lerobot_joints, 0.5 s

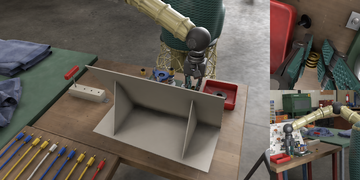R joints 117 6 63 87 120 70 71, 733 176 21, 0 0 -100, -2 -100 0, 20. Torso joints 426. Camera 1534 290 658, -71 -34 -62, -38 92 -7
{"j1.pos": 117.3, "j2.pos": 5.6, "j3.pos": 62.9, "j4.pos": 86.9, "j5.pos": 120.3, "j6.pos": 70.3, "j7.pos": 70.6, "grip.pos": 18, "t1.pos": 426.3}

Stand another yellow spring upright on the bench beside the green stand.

{"j1.pos": 128.4, "j2.pos": 3.5, "j3.pos": 56.1, "j4.pos": 100.4, "j5.pos": 100.6, "j6.pos": 56.5, "j7.pos": 90.4, "grip.pos": 0, "t1.pos": 426.2}
